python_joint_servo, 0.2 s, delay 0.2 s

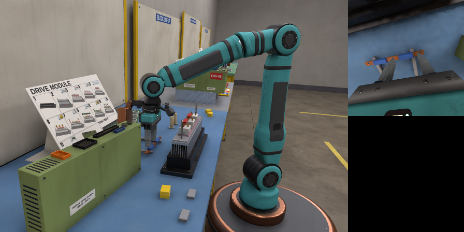R joints -24 -4 118 0 66 28, 543 216 47, 0 0 -100, 7 100 0, 58. Camera 297 1130 433, 16 -95 -28, -98 -18 4
arm.servo_j([-0.424, -0.063, 2.057, -0.005, 1.146, 0.494])
arm.gripper.move(0.058)

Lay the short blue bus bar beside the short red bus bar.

arm.servo_j([-0.422, -0.056, 2.082, 0.001, 1.105, 0.490])
